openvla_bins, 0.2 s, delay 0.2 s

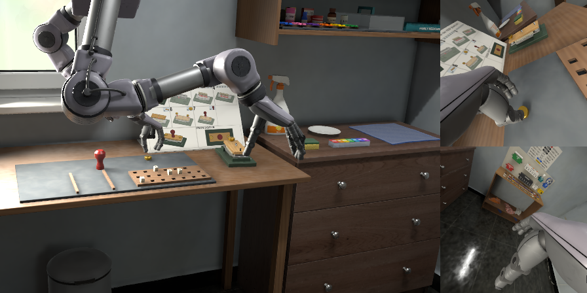R 120 12 1162, -6 96 29, 99 1 16, 96, tips 15 -12 123, 26 105 124, 5 106 125, -16 106 122, -40 102 103. L -253 5 1856, -6 95 29, -72 16 -67, 35, tips 15 -22 125, 23 -72 125, 5 -72 125, -11 -40 66, -27 -38 59. Base. Camera 1413, 6 -96 -29

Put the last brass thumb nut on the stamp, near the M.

128 128 128 128 128 128 255 128 128 128 128 128 128 128 128 128 128 128 128 128 128 128 128 128 128 128 128 128 93 128 128 128 128 128 128 128 128 128 128 128 128 128 128 128 128 128 128
